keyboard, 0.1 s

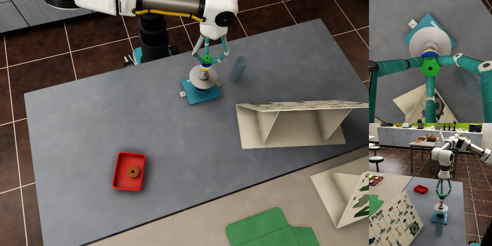R 110 756 545, 0 100 0, 83 0 55, 22, tips 0 -18 199, 16 9 199, -14 8 199. Base. Camera 1791, 4 93 37, 100 -4 0

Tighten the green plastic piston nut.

> a1 q1 thumb 0 -2 1 index 3 2 1 middle -2 2 1
